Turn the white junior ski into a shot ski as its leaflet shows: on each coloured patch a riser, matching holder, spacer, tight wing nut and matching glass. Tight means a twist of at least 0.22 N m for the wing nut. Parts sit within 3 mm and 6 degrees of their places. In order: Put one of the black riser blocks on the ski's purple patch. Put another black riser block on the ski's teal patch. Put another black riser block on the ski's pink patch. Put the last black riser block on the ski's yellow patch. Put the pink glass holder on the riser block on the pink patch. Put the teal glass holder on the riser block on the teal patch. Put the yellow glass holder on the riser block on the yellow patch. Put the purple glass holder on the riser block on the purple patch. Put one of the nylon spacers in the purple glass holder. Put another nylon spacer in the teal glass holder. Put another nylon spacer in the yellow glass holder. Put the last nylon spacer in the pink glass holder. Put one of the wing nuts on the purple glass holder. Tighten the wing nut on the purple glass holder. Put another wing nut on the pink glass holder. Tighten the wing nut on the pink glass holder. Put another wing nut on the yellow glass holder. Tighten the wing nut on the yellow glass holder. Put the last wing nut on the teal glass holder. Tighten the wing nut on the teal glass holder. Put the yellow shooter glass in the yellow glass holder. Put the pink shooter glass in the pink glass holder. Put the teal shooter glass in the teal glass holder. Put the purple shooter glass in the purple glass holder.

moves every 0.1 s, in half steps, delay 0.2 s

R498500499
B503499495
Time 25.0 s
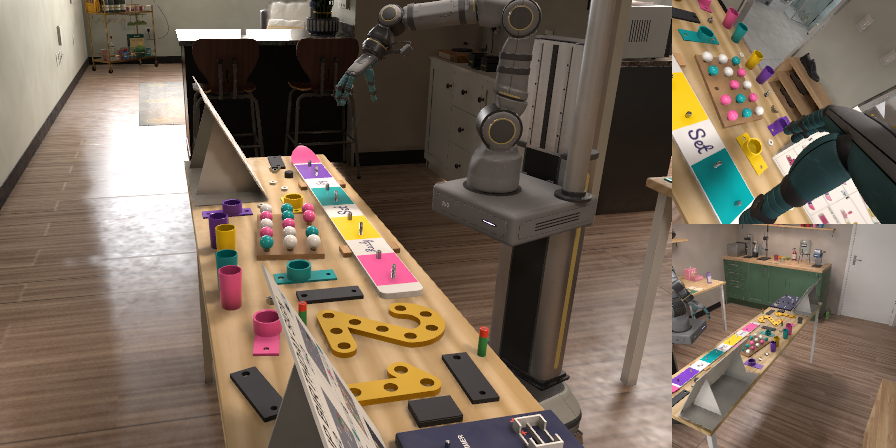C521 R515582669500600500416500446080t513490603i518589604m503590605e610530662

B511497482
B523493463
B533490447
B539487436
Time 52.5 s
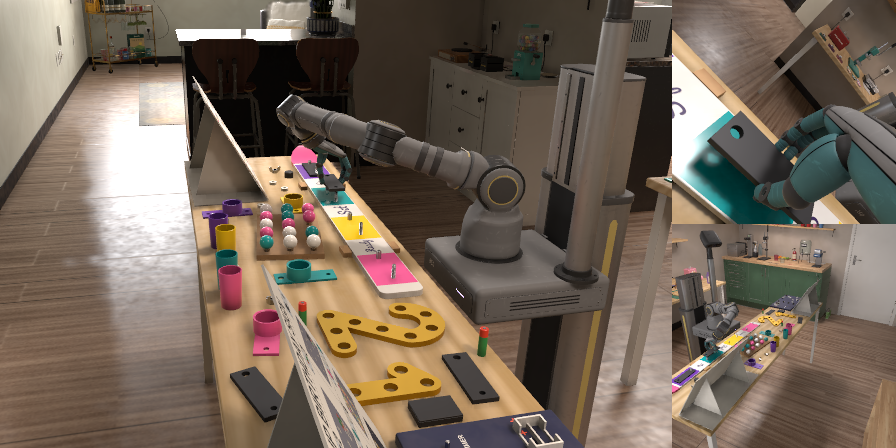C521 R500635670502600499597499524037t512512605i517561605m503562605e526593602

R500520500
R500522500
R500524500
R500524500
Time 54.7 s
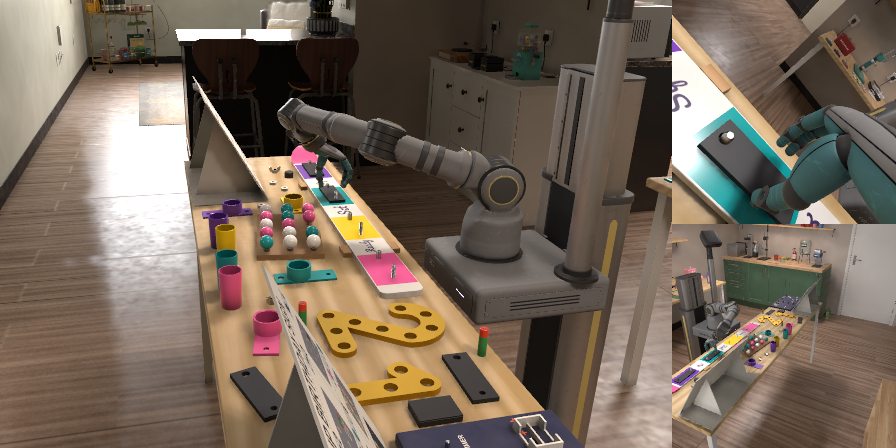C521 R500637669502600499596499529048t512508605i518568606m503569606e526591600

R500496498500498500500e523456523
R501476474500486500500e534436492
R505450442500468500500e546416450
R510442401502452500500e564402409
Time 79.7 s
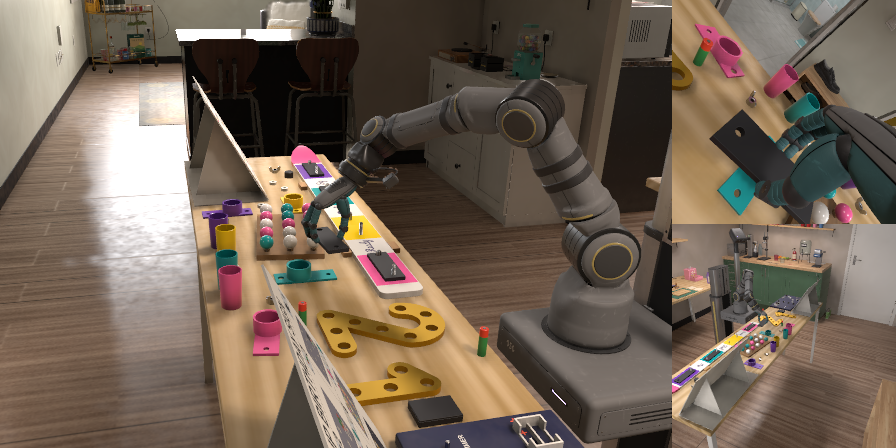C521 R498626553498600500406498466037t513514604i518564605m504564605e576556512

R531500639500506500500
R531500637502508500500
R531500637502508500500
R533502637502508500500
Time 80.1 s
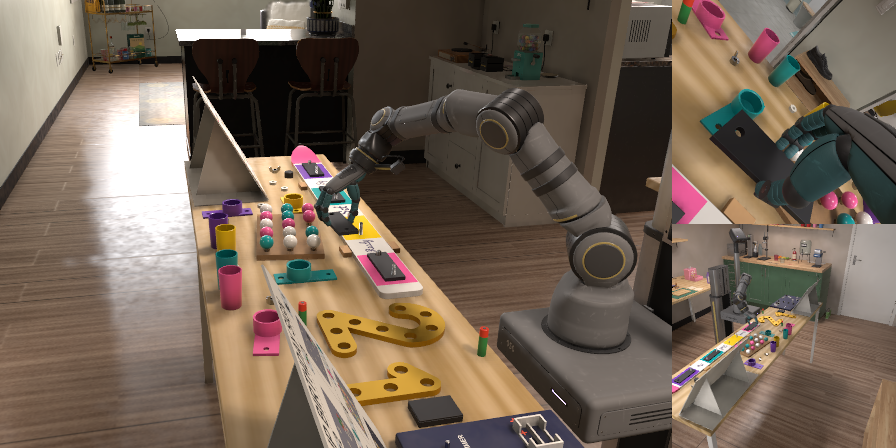C521 R504626576499600499405498469037t513514604i518564605m504564605e571562522

R533506639500508502500
R531514631
R526522617500506502500
R521532591
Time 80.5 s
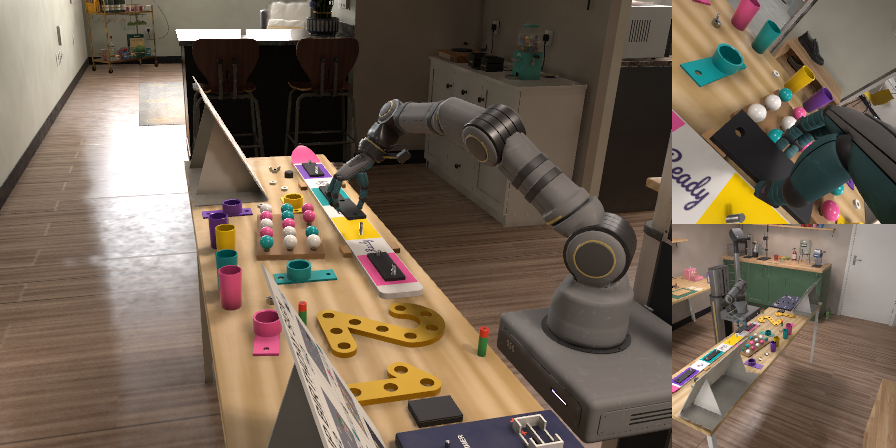C521 R509627598499600500404499473037t513514604i518564605m504564605e569571537

R514540560502504500500
R507538530
hold
R500510502
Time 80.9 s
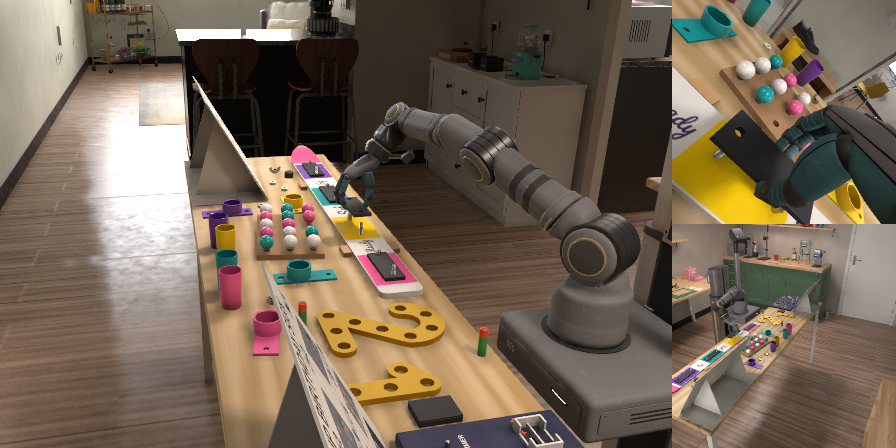C521 R513632613499600500403499475037t513514604i518564605m504564605e572585551

hold
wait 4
R500500496
hold
hold
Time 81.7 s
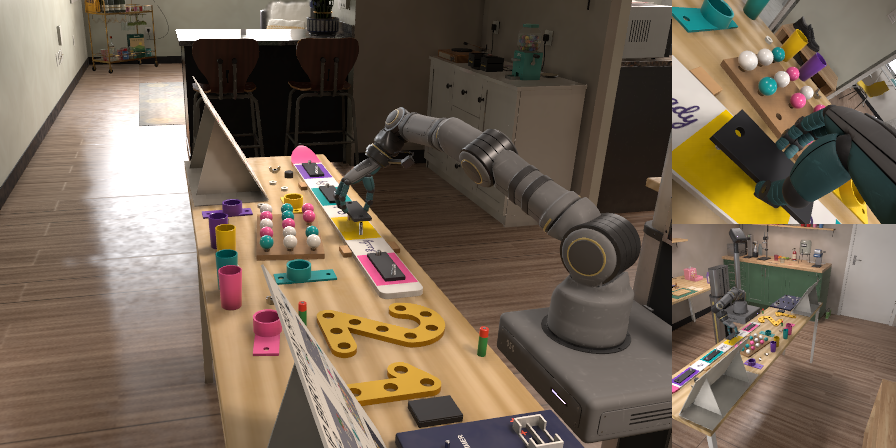C521 R513634613499600500403499475037t513514604i518564605m504564605e572586552

hold
hold
R498500500t502516497
R498504498502500500500
R498508498
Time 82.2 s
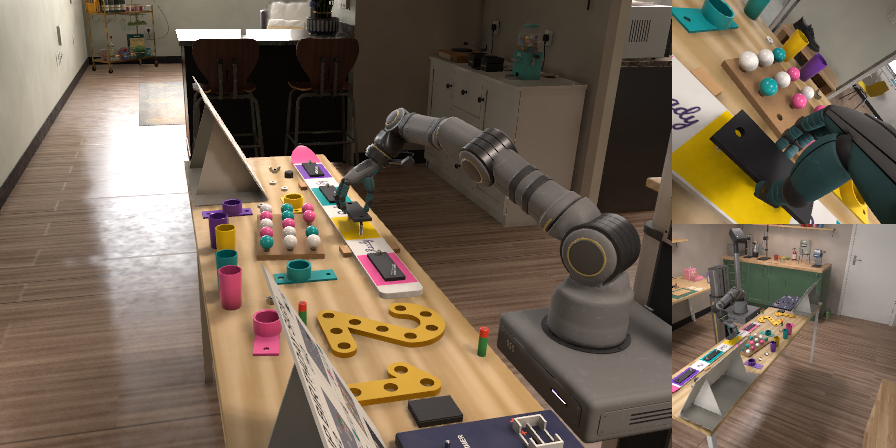C521 R513634613499600500403499475037t513514604i518564605m504564605e572586552

R500512498e492500490
R500516500502502500500
R500518500
R498520498
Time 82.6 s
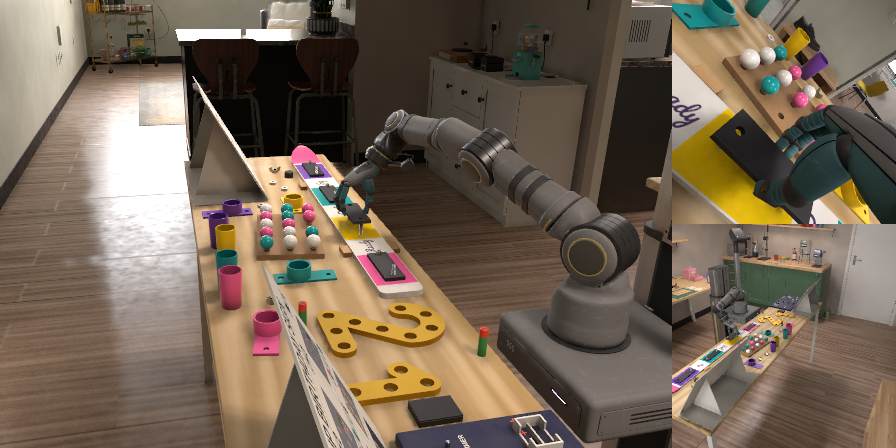C521 R513636613499600501403499476037t514514604i518564605m504564605e571585551

R500522498
R498524498
R498524498
R498520500
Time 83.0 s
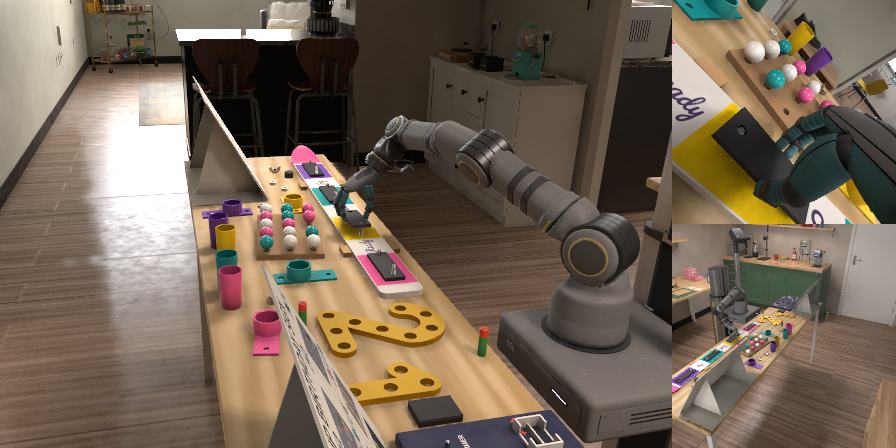C521 R513639613499600502403499476037t514514604i518564605m504564605e570586550

R498516500
hold
hold
hold
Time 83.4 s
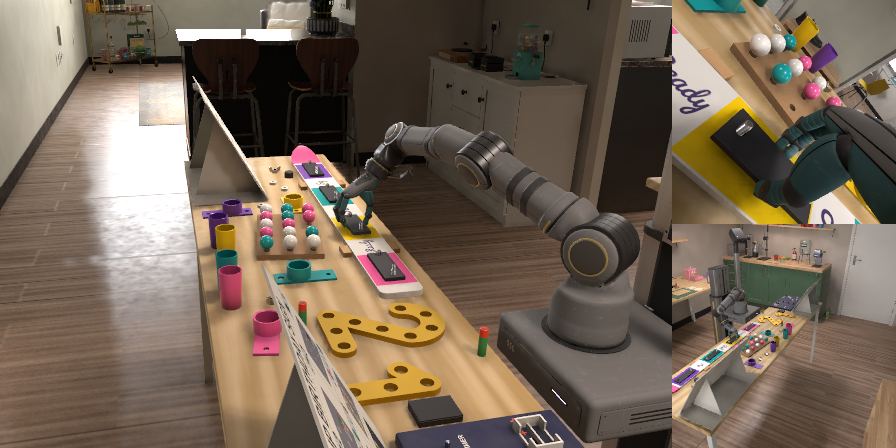C521 R513643613498600502403499476037t513514604i518564605m504564605e570587551

R500500498
hold
hold
hold
R500498500500498500500t500508499i500495499m500497499
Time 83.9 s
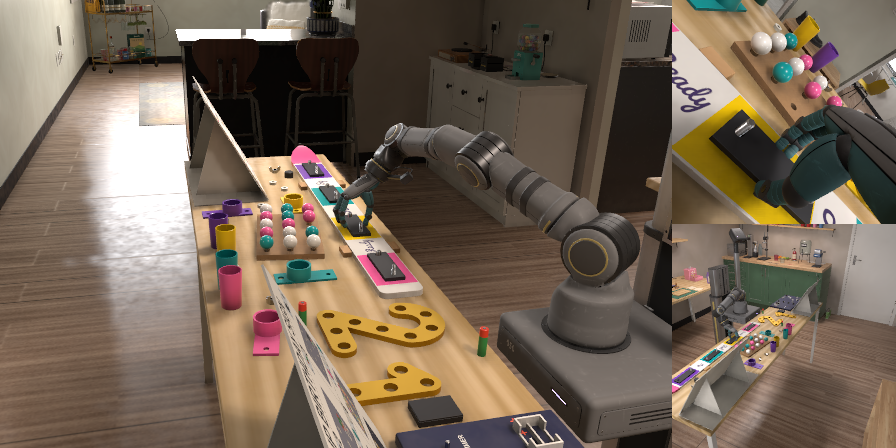C521 R513643613498600502403499476037t513514604i518564605m504564605e570587551

Rt499500500i500499500m500499500
R500498500500496500500t500499500i500501500m500501500
Rt500499500i500502500m500502500
R500496498t500499500i500503500m500503500
R500492498500498500500t500498500i500503500m500503500
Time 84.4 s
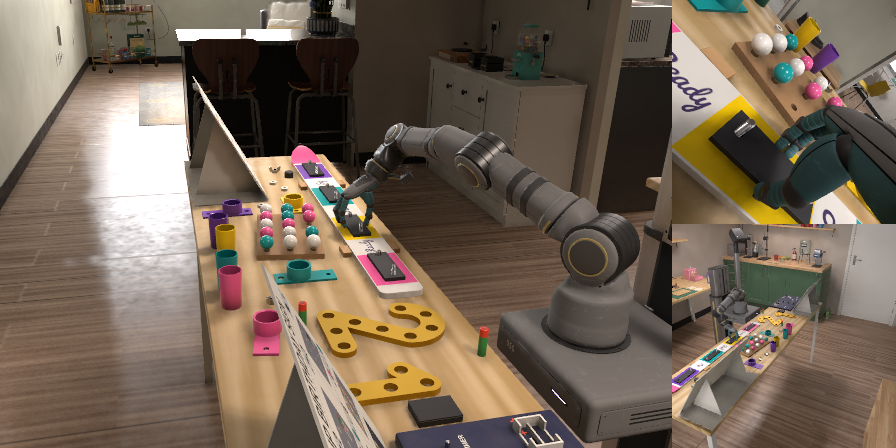C521 R513643613498600502403499475039t513512605i518564605m504564605e570587551

R498472498t500497500
R498450492i500502500m500502500
R489428470t500494500i500506500m500506500
R480422441
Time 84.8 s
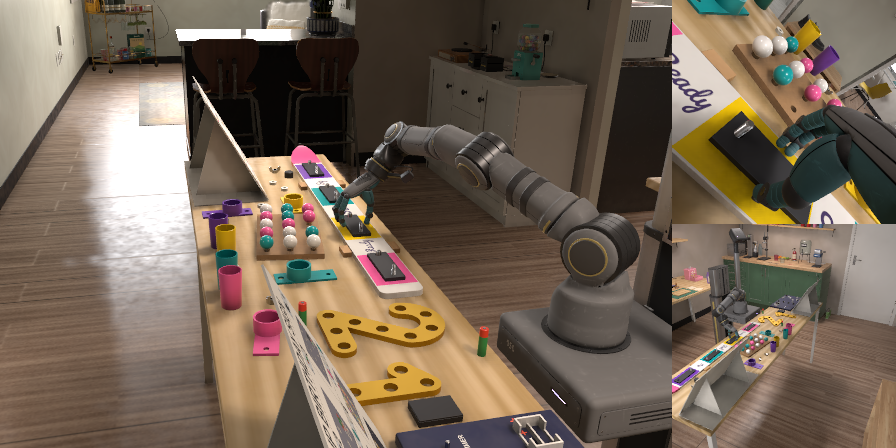C521 R513642613498600502404499474044t513510605i518567605m503568605e570587551

R469432409
R462450385
R457470371498498498500e488428400
R455484366e494438402
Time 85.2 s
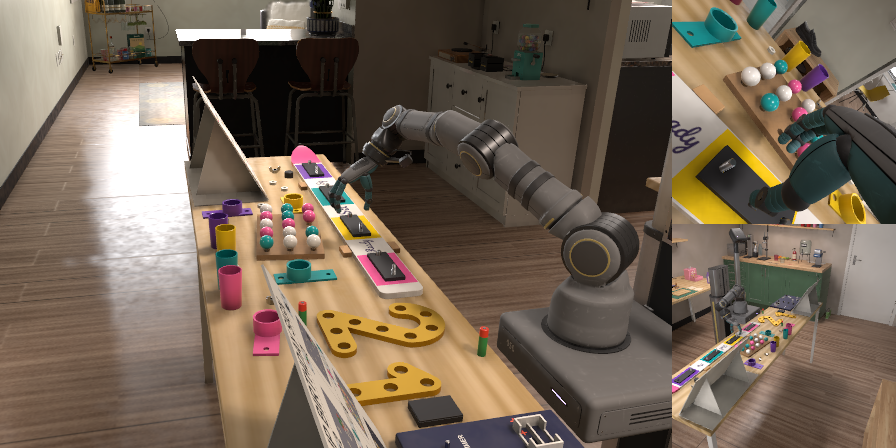C521 R510630606498600502404499474055t513505605i518573605m503573605e569579545

R455494364498496498500e501448408
R455498364e509454414
R455498364
R455500366
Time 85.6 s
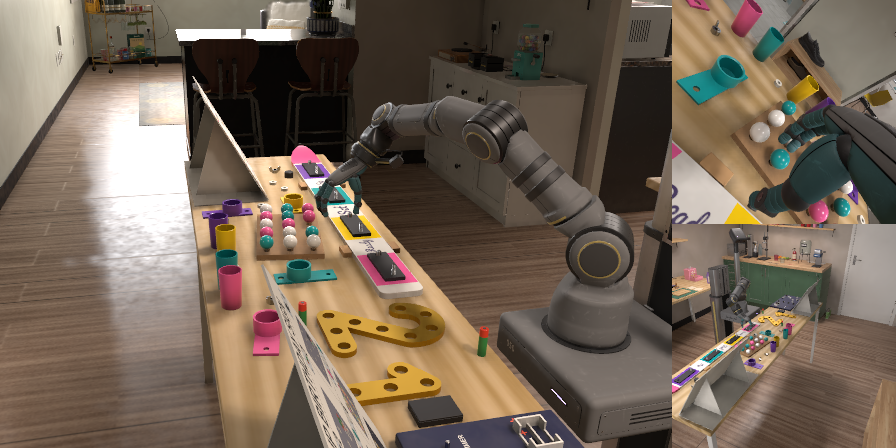C521 R503627585499600501404499473056t513505605i518573605m503573605e568567529

R455500366
R455500366498498498500
R455498364
R455498364
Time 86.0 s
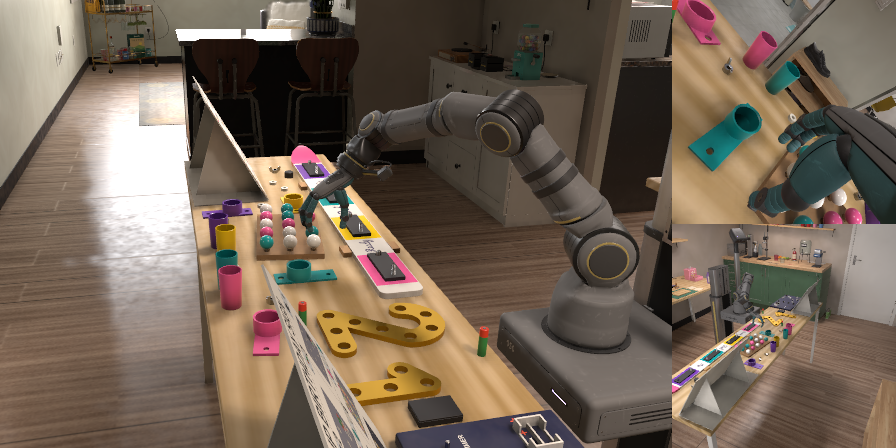C521 R495627563499600501404499472056t513505605i518573605m503573605e571561516

R455498366500498500500
R455500366500498500500
R455500366e502502448
R455502364500498500500
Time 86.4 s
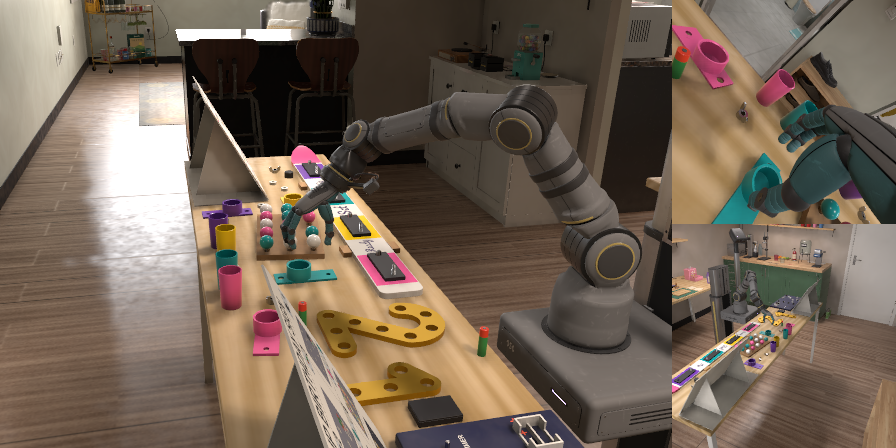C521 R488627541499600501404500471056t513505605i518573605m503573605e573558507

R455502366500498500500
R457504367
R459508377498498500500
R464514391498498500500
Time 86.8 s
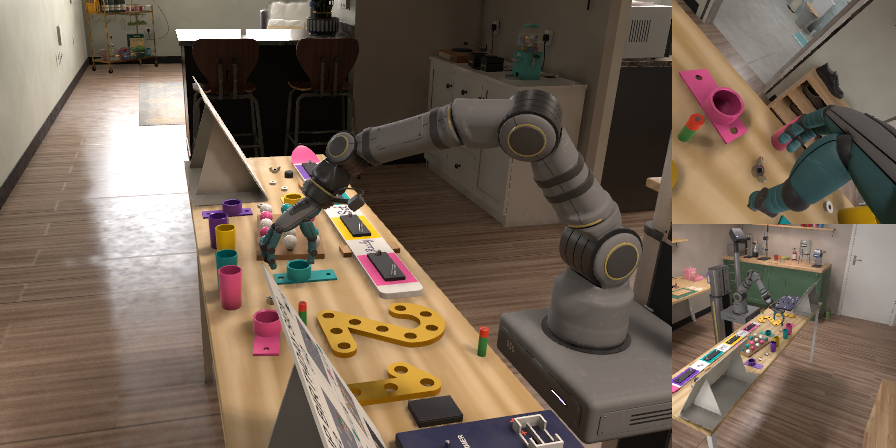C521 R480627519500600501405500470056t513505605i518573605m503573605e573559499

R471524419
R480530445
R489524472
hold
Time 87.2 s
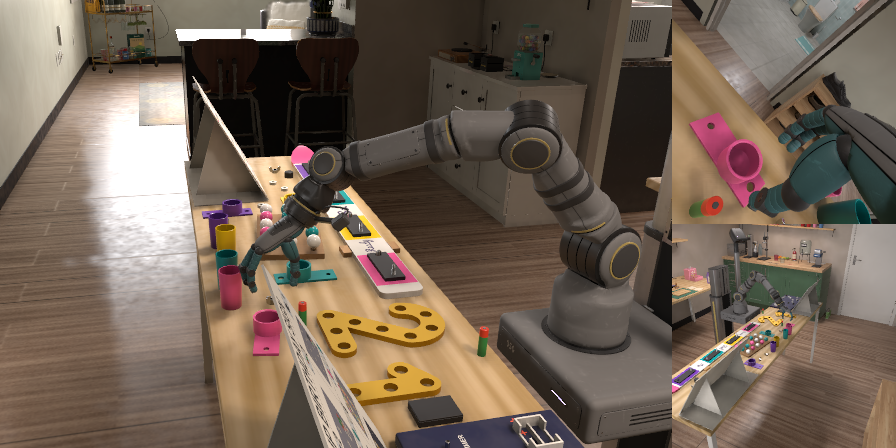C521 R474629501500600500405500469056t513505605i518573605m503573605e571562493

hold
R500500500
hold
hold
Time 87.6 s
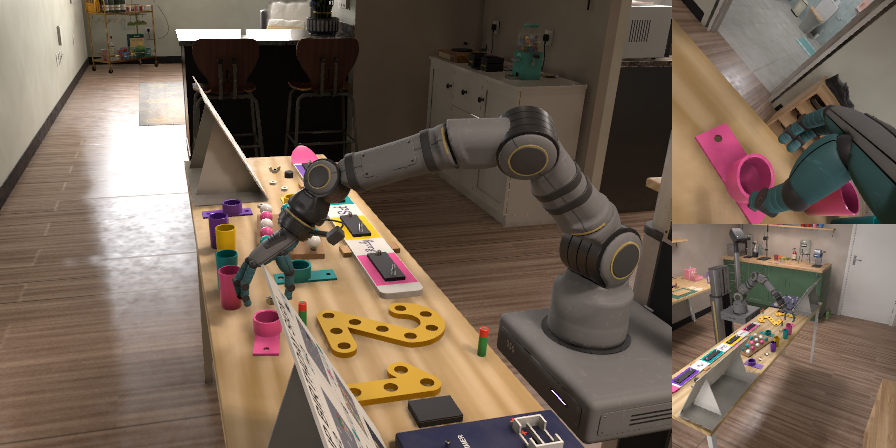C521 R473632497500600500405500469056t513505605i518573605m503573605e570563491

hold
hold
R500500502
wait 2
R502514502
R502530504
R502544504
R500548504
R500542502
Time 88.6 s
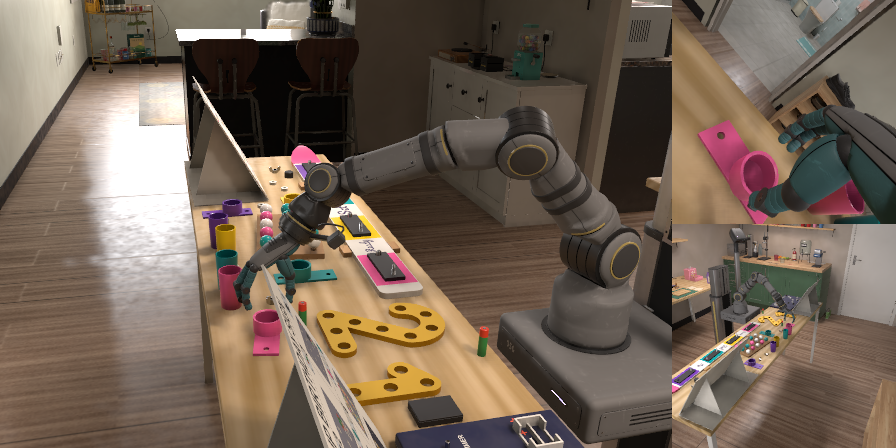C521 R473635498500600500405500469056t513505605i518573605m503573605e570563492

R500534500t500503500i500496500m500497500
R500522500t500505500i500494500m500495500
R500512500i500494500m500495500
Rt499504500i500494500m500495500
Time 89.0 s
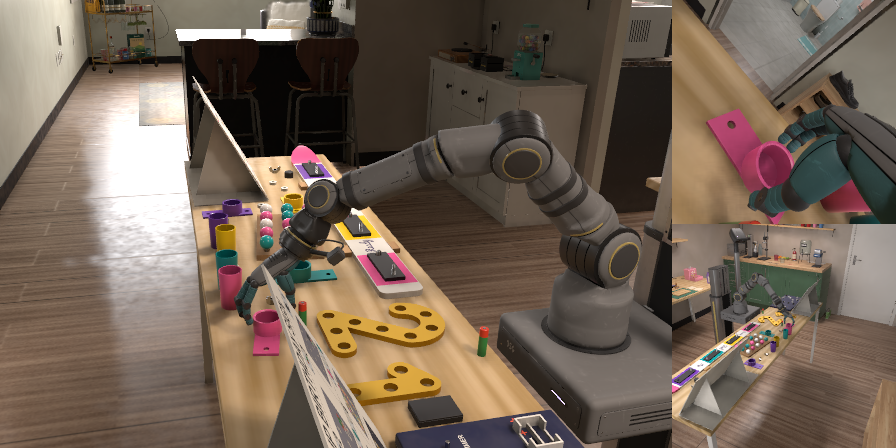C521 R473641498500600500405500469053t513506605i518572605m503572605e568565492

Rt499504500i500495500m500495500
Rt500499500i500498500m500495500
Rt500501500m500499500
Rt501507500i500497500
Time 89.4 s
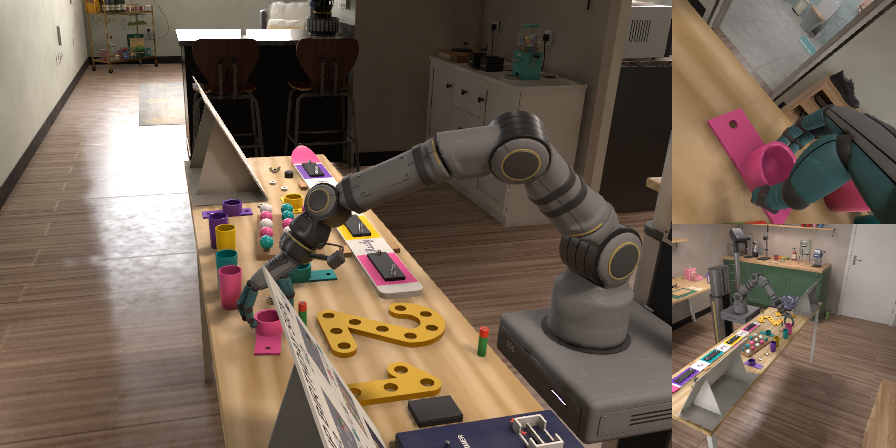C521 R473642498500600500405500469044t513509605i518566605m503567605e567565492

Rt501513499i500493499m500498499
R500488502t501515498i500492499m500496499
R500464502e508494494
R504434512500498500500t500514498i499490499m500494499e518484497
R513408528500494500500
